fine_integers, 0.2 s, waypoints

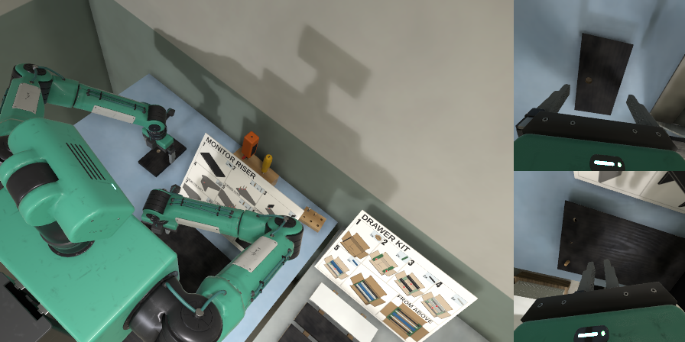R 297 81 100, 3 1 -100, 42 -91 0, 18. L 517 330 57, 0 -1 -100, 5 -100 1, 110. Base. Camera 14 -324 1378, 45 22 -86, 63 -77 14
29715,8130,10011,-30632,-6775,-457,1836,51678,32990,5654,31329,813,5,10970,0,0,0

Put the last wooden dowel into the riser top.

32405,3738,11640,-30628,-6775,-743,1835,51658,33064,5618,31332,818,2,10970,11,4,-2
